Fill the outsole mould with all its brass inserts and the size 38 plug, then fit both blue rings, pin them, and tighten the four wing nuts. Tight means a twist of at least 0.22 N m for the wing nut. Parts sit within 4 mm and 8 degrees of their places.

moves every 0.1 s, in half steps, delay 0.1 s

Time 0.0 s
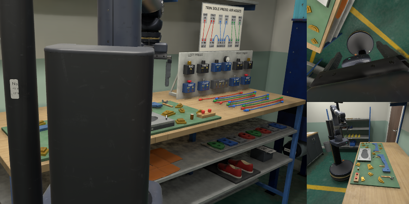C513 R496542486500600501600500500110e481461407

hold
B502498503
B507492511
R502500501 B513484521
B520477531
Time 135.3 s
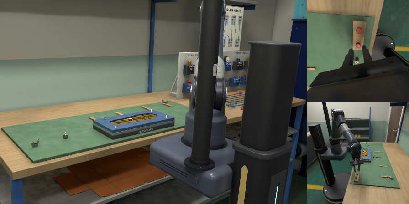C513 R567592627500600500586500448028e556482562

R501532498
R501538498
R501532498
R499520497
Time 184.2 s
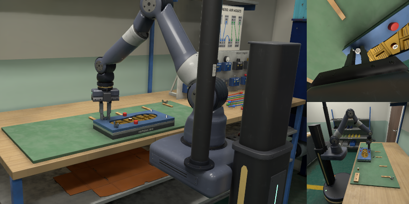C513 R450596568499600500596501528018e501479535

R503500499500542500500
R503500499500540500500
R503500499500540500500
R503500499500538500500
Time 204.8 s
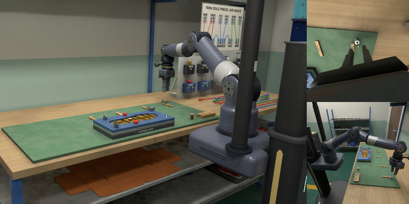C513 R522588689499600500551500586028e553514612

R498496496
hold
hold
hold
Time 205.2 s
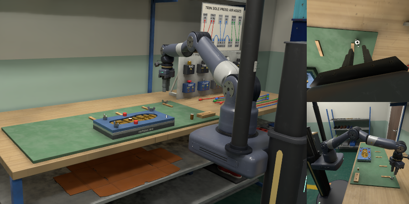C513 R521588689500600500551500586028e553514612

hold
R499530497
R498562496
R499576494
R501564496
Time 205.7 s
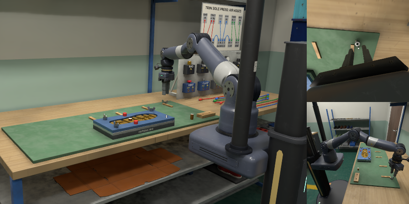C513 R521593689500600500551500586028e553516613

R501540498
R501518498
hold
hold
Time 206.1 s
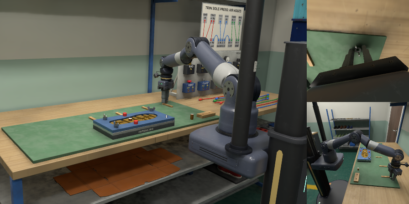C513 R521605688500600500551500586028e552520614

hold
R501498498500500500481
hold
hold
hold
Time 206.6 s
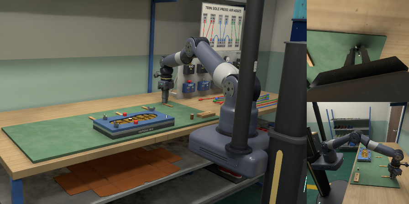C513 R521604688500600500551500586018e552520614

hold
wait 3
R501480498
R499458497
R501436488
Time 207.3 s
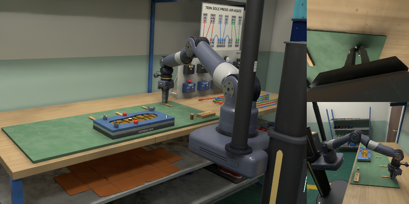C513 R521604688500600500551500586018e552519614

R501428470
R500432437
R498446404
R496470381
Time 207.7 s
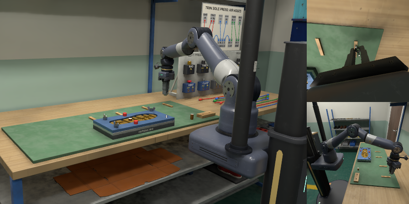C513 R521589682499600501551500586018e553505607

R497490370
R498498365
R499498364
R497498362
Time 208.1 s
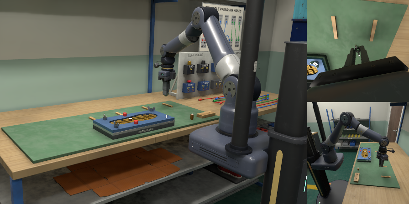C513 R520586655499600501551499586018e555485590

R498500365
R498500365
R497498367
R497498367
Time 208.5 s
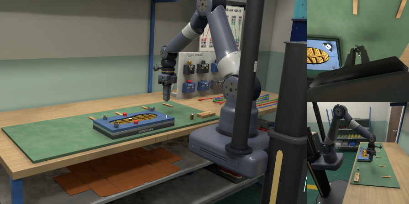C513 R519586629500600501551499586018e557473573

R498502368
R498512375
R497520391
R498520426
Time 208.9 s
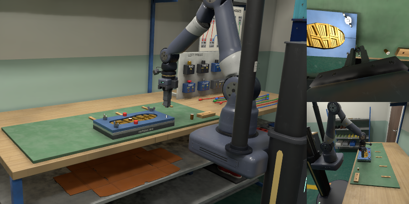C513 R518588597500600501551499586018e560467558

R499516456
R500510483
hold
hold
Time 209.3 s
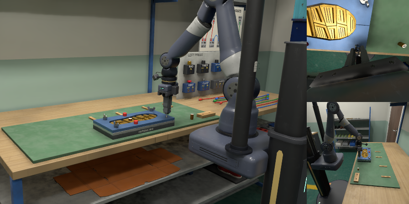C513 R518591586499600500551500586018e559466554

R500498500
hold
R500502500
R502506501
R502508501
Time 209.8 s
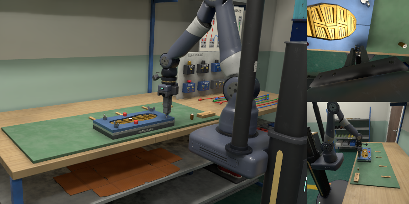C513 R518591586499600500551500586018e559466555

R502508501
R500508500
R500506500500506500500
R501504498500534500500
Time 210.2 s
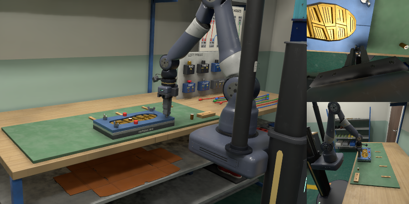C513 R518593586499600500551500586018e558467556

R501500498500566500500
R501500498500580500500
R501500498500584500500
R501500498500584500500
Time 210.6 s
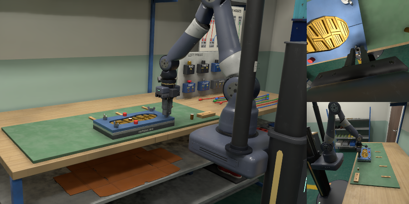C513 R518594586500600500581500559018e557467556

R501500498500586500500
R501500498500584500500
R501500498500578500500
R501500498500550500500
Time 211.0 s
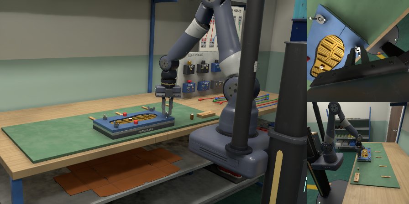C513 R518594586500600501600500501018e557467556

R501500498500518500500
hold
hold
R501500498500500500522
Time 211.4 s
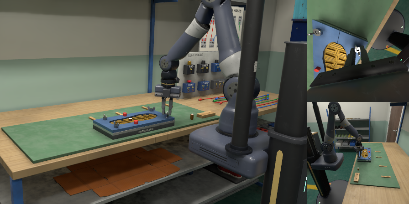C513 R518594586500600501598500479018e557467556

hold
hold
hold
hold
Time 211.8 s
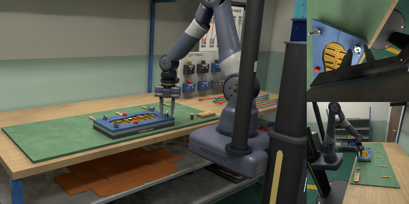C513 R518594586500600501598500479040e557467556

hold
R503496499
R507492500
R512490511500496500500
R520494528500486500500
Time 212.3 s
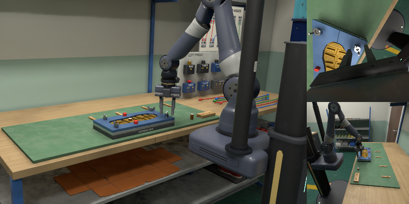C513 R518593586500600501598500479040e558467555

R532498534500480500500
R547500523500478500500
R549500495500478500500
R540500462500478500500
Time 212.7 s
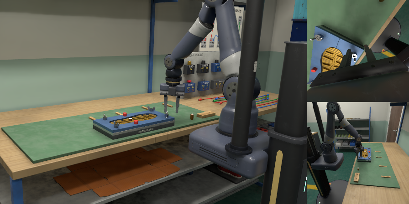C513 R524593591499600501600501491041e561466557

R515500442500478500500
R483500443500478500500
R459500467500478500500
R446500504500476500500
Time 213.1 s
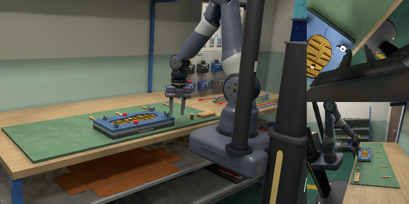C513 R528593582499600501600501508039e564464552

R453500540498476499500
R474500567500478500500
R503500570499478502500
R534500553499478502500
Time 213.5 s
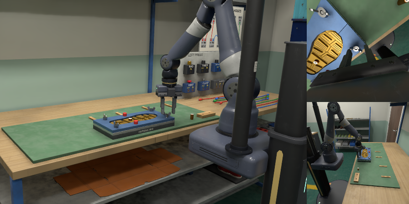C513 R519593586500600500597500523039e558467556

R549498517502478501500
R554498478502478501500
R538500451501478498500
R509500438501478498500
